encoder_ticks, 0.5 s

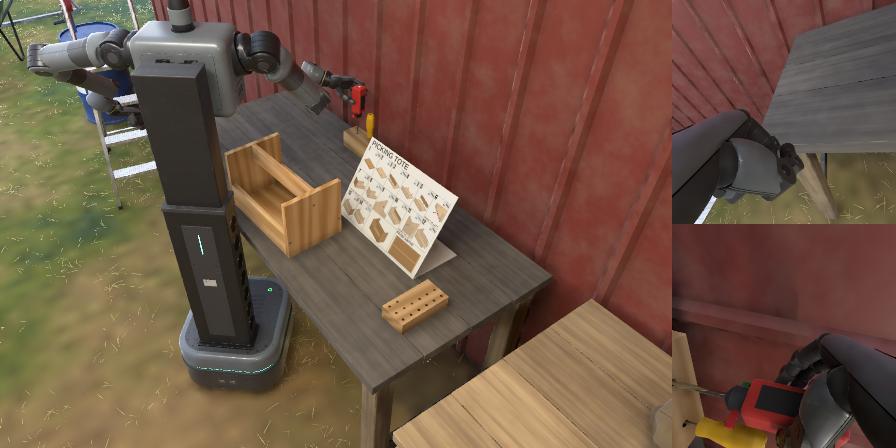R joints 24 31 -34 66 -22 -102 45, 527 -468 991, -56 -65 -51, 74 -68 6, 35, tips 2 20 121, 26 69 125, 6 73 125, -15 76 121. L joints 5 83 -47 95 125 -19 -42, 414 419 874, -9 -23 -97, -94 34 1, 0, tips 37 -63 103, 25 -43 64, 6 -41 65, -13 -38 59. Torso joints 836. Base. Camera -1440 -613 2048, 75 9 -66, 11 -99 -1
2327,2403,1664,2797,1800,886,2556,35,2,20,121,26,69,125,6,73,125,-15,76,121,2106,2988,1511,3131,3465,1837,1571,0,37,-63,103,25,-43,64,6,-41,65,-13,-38,59,836,0,0,2048

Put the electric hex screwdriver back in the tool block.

2318,2395,1647,2795,1772,877,2591,20,10,50,114,25,53,120,6,62,121,-14,72,121,2106,2988,1511,3132,3464,1838,1572,1,37,-65,101,25,-42,64,6,-41,64,-13,-38,59,836,0,0,2048
